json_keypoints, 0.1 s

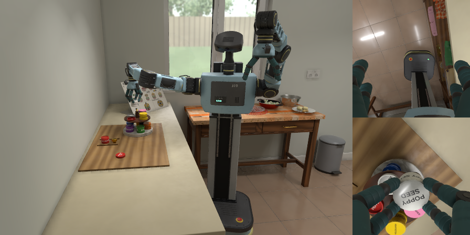R -14 -619 207, -1 0 -100, -85 52 1, 28, tips 19 -22 129, 19 23 130, -19 23 130, -19 -23 131. L 499 114 454, 0 0 -100, 0 -100 0, 112, tips 19 66 131, 19 -66 131, -19 -66 131, -19 66 131. Base. Camera 1590 -65 605, -94 -16 -30, -16 99 0
{"right": {"points": [-13.4, -619.4, 327.5, 6.2, -631.6, 207.3, -34.7, -606.4, 207.6], "thumb": [19.4, -21.5, 129.3], "index": [18.6, 22.8, 130.4], "middle": [-18.6, 23.0, 130.4], "ring": [-18.6, -22.9, 130.5]}, "left": {"points": [498.7, 113.9, 573.8, 498.6, 48.3, 453.7, 498.5, 180.0, 453.9], "thumb": [18.6, 66.1, 131.0], "index": [18.6, -66.1, 131.0], "middle": [-18.6, -66.1, 131.0], "ring": [-18.6, 66.1, 131.0]}, "base": [0.0, 0.0, 0.000]}

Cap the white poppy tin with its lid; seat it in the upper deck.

{"right": {"points": [38.2, -626.6, 328.6, 53.6, -633.0, 208.6, 22.5, -620.8, 208.6], "thumb": [17.9, 13.8, 108.4], "index": [18.6, -28.1, 89.5], "middle": [-18.6, -28.1, 89.5], "ring": [-17.6, 27.7, 89.5]}, "left": {"points": [498.6, 114.1, 573.7, 498.5, 48.4, 453.6, 498.4, 180.1, 453.8]}, "base": [-0.2, 0.0, 0.000]}
